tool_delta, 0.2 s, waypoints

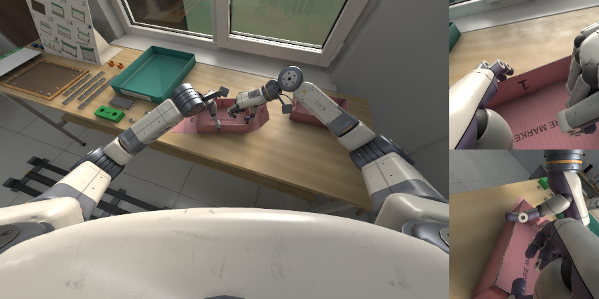R 59 467 411, -24 97 1, -97 -24 -1, 18, tips 19 23 105, 17 69 107, 6 44 74, -10 40 66, -21 39 60. L -21 474 449, 37 93 6, 3 5 -100, 96, tips 15 37 106, 21 -130 107, 4 -131 108, -12 -131 104, -31 -125 84. Base. Head 0 60. Camera 517, 0 87 50, 100 0 0

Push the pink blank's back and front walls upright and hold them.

R501494516497501500507t501492501i500499500m500500501r500500500l500500500 L499498505502500500500t499500501i500500501m500501500r500500500l500499500 B500500500
